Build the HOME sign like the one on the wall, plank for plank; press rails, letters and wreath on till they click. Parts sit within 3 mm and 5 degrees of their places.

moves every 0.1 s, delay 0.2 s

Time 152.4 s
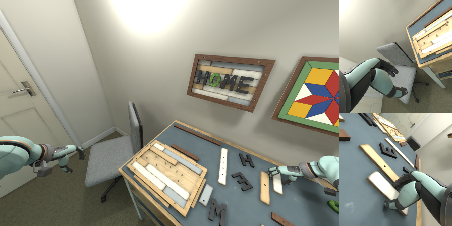C533 R638651327498600501417498556036t513515605i518563606m504563605e623592256 L409605318500600500483500401042t513488605i518433605m504433605e369582234 E500527

Rt500499500i500499500m500495500
Rt500504499i500497499m500499499
Rt500510498i500494498m500499499
Rt501516497i500491498m500498499
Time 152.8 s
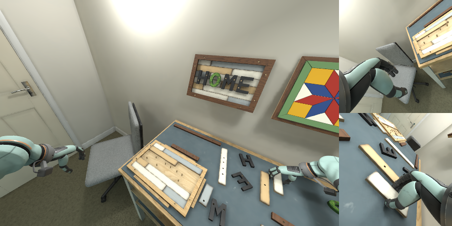C533 R638651327498600501417498556032t513515605i518560606m504559606e623592256 L409605318500600500483500401042t513488605i518433605m504433605e369582234 E500527

Rm500496499
Ri499491498m500495499
Ri499490498
Rt502514497
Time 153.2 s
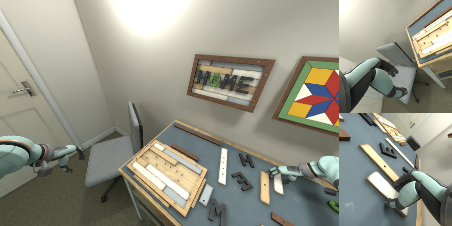C533 R638651327498600501417498556030t513517604i518559605m504560605e623592256 L409605318500600500483500401042t513488605i518433605m504433605e369582234 E500527

hold
Ri500492498
Rt500514497
hold
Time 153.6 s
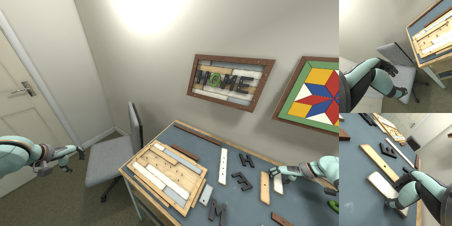C533 R638651327498600501417498556030t513517604i517559606m504560605e623592256 L409605318500600500483500401042t513488605i518433605m504433605e369582234 E500527

Rt499514497
hold
hold
hold
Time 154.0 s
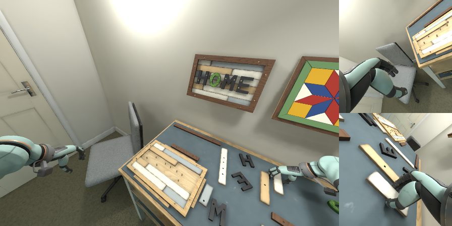C533 R638651327498600501417498556030t512517604i518559605m504560605e623592256 L409605318500600500483500401042t513488605i518433605m504433605e369582234 E500527

hold
R499488499
R499479499
R500478499
